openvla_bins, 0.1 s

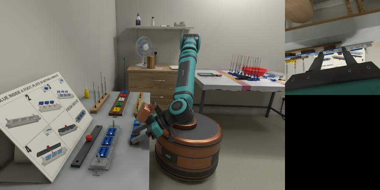R -32 177 711, -85 48 21, -2 37 -93, 59. Base. Camera 434, 1 -94 -33

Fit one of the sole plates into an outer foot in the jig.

128 128 128 128 128 128 127 128 128 128
